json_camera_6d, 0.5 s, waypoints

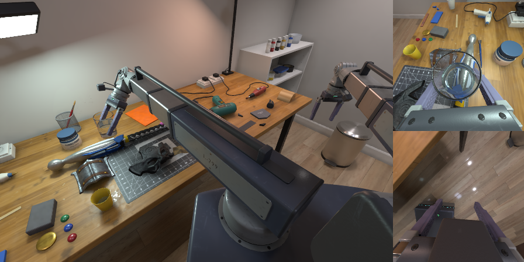R 624 -66 888, 2 79 62, 99 6 -11, 80. L -381 -9 741, -43 90 3, -77 -38 51, 71. Camera 1313, -2 -79 -62
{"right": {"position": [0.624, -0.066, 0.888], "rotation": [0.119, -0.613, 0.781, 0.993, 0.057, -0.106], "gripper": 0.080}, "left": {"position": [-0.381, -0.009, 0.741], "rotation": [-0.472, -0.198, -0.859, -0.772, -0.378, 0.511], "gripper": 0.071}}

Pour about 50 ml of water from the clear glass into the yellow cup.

{"right": {"position": [0.624, -0.066, 0.888], "rotation": [0.119, -0.614, 0.781, 0.993, 0.058, -0.106], "gripper": 0.080}, "left": {"position": [-0.424, -0.068, 0.834], "rotation": [-0.499, -0.138, -0.855, -0.773, -0.374, 0.512], "gripper": 0.061}}
